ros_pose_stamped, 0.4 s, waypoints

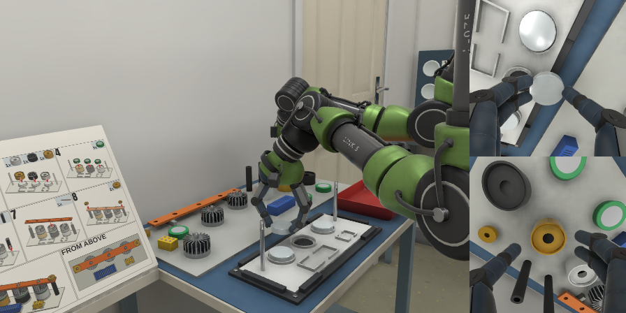R 612 -211 58, 0 1 -100, -74 67 0, 70, tips 0 -44 146, 12 43 147, -12 43 146. L 425 87 48, 0 1 -100, 95 31 0, 37, tips 0 27 144, 12 -27 146, -12 -27 146. Base. Camera 2 701 375, 64 -73 -24, -75 -66 -4
right_pose: {position: {x: 0.6120, y: -0.2111, z: 0.0580}, orientation: {x: -0.405, y: 0.915, z: 0.003, w: 0.002}}
right_gripper: {position: 0.0699}
right_thumb: {thumb_x: 0.0000, thumb_y: -0.0442, thumb_z: 0.1458}
right_index: {index_x: 0.0115, index_y: 0.0428, index_z: 0.1466}
right_middle: {middle_x: -0.0115, middle_y: 0.0428, middle_z: 0.1465}
left_pose: {position: {x: 0.4252, y: 0.0872, z: 0.0476}, orientation: {x: -0.585, y: -0.811, z: -0.003, w: 0.000}}
left_gripper: {position: 0.0365}
left_thumb: {thumb_x: 0.0000, thumb_y: 0.0270, thumb_z: 0.1443}
left_index: {index_x: 0.0115, index_y: -0.0267, index_z: 0.1461}
left_middle: {middle_x: -0.0115, middle_y: -0.0267, middle_z: 0.1463}
base: {forward: 0.0000, left: 0.0000, turn_left: 0.000}

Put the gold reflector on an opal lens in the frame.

right_pose: {position: {x: 0.6122, y: -0.2111, z: 0.0580}, orientation: {x: -0.405, y: 0.915, z: 0.003, w: 0.002}}
right_gripper: {position: 0.0698}
right_thumb: {thumb_x: 0.0000, thumb_y: -0.0441, thumb_z: 0.1459}
right_index: {index_x: 0.0115, index_y: 0.0432, index_z: 0.1466}
right_middle: {middle_x: -0.0115, middle_y: 0.0432, middle_z: 0.1465}
left_pose: {position: {x: 0.3857, y: 0.0663, z: 0.0389}, orientation: {x: -0.630, y: -0.777, z: -0.001, w: 0.000}}
left_gripper: {position: 0.0217}
left_thumb: {thumb_x: 0.0000, thumb_y: 0.0157, thumb_z: 0.1416}
left_index: {index_x: 0.0115, index_y: -0.0168, index_z: 0.1439}
left_middle: {middle_x: -0.0115, middle_y: -0.0169, middle_z: 0.1441}
base: {forward: 0.0001, left: -0.0001, turn_left: 0.000}
